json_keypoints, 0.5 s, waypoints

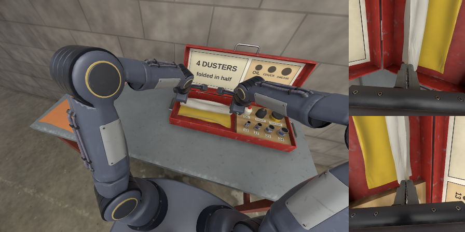R 552 -121 91, 46 0 -89, 89 1 46, 3. L 551 117 92, 46 0 -89, -89 -1 -46, 3. Base. Camera 44 22 590, 59 18 -79, 29 -96 0
{"right": {"points": [497.2, -121.7, 198.0, 542.2, -121.3, 86.2, 562.3, -121.1, 96.6]}, "left": {"points": [495.2, 116.8, 198.4, 540.5, 117.2, 86.6, 560.6, 117.5, 97.1]}, "base": [0.0, 0.0, 0.000]}

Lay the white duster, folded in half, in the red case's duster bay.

{"right": {"points": [458.6, -122.7, 167.4, 512.0, -121.7, 59.3, 532.5, -121.6, 72.2]}, "left": {"points": [457.0, 116.2, 167.8, 510.4, 117.0, 59.6, 531.3, 117.2, 72.7]}, "base": [0.0, 0.1, 0.000]}
